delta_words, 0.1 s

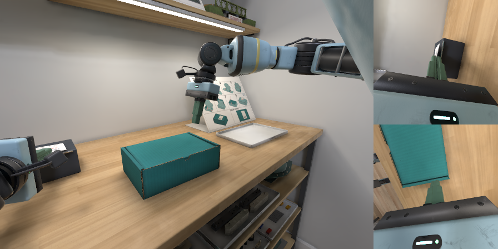R 29 138 560, -21 97 -15, -59 0 81, 0. L -339 172 378, -25 13 96, 4 99 -13, 0. Base. Camera 1086, 0 26 96, 100 1 0

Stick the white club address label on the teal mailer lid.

R right 0 open 1 L right 2 up 33 near 6 tipaway 0 B500500500
